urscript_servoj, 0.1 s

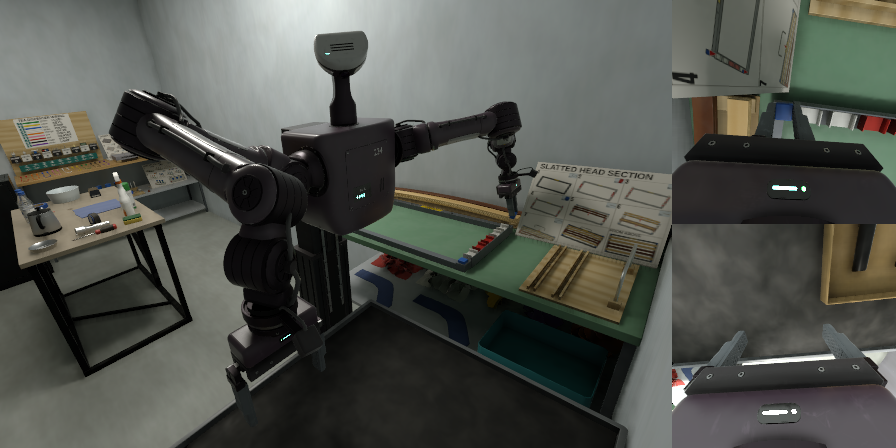R joints -3 123 -7 107 -69 29 111, 386 -475 1042, 0 0 -100, 0 -100 0, 110. L joints 103 39 108 80 72 2 -27, 270 684 894, 24 1 -97, 5 -100 0, 24. Torso joints 735. Base. Camera 708 -632 1441, -69 60 -40, 68 72 -9
servoj([-0.0530, 2.1519, -0.1260, 1.8677, -1.2074, 0.5001, 1.9392]) # right
rq_move(0) # right
servoj([1.8060, 0.6874, 1.8895, 1.3917, 1.2508, 0.0384, -0.4691]) # left
rq_move(200) # left
set_torso([0.735])
set_base([0.000, 0.000, 0.0000])

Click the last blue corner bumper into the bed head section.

servoj([-0.0540, 2.1547, -0.1232, 1.8663, -1.2089, 0.5031, 1.9390]) # right
servoj([1.8389, 0.7390, 1.9081, 1.3870, 1.2252, 0.0769, -0.5602]) # left
rq_move(255) # left
set_torso([0.734])
set_base([0.000, 0.000, 0.0002])
